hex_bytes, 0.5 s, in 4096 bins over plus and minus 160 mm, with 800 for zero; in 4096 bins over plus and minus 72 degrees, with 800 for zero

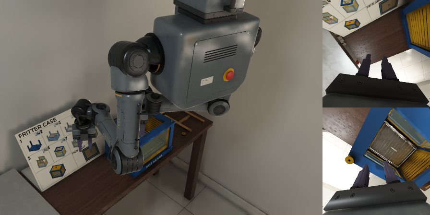R -27 952 1181, -1 100 0, -7 0 100, 42. L -269 946 1024, 0 100 0, 97 0 24, 32. Base. Camera 1195, 4 57 82, 100 -7 0

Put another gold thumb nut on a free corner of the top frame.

8008008008008008008D1800800800800800800A80C452787FB
